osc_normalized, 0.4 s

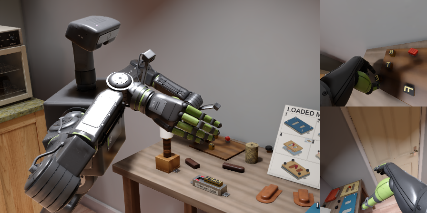R 417 -284 442, 77 35 -53, 49 -86 15, 96, tips 15 -12 123, 21 106 124, 4 106 125, -13 107 122, -28 104 102. L 308 538 52, -1 1 -100, 14 -99 -1, 14, tips 15 -26 124, 15 -68 125, 7 -43 74, -9 -40 66, -21 -39 60. Base. Camera 493 -1221 810, -18 93 -33, 98 18 -4

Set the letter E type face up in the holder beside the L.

[0.000, 0.000, 0.000, 0.000, 0.000, 0.000, -1.00, 0.000, 0.000, 0.000, 0.000, 0.000, 0.000, 0.000, 0.000, 0.000, 0.000, 0.000, 0.000, 0.000, 0.000, 0.000, -0.001, 0.002, -0.078, 0.000, 0.000, 0.000, 0.70, 0.000, 0.000, 0.000, 0.000, 0.000, 0.000, 0.000, 0.000, 0.000, 0.000, 0.000, 0.000, 0.000, 0.000, 0.000, 0.000, 0.000, 0.000]
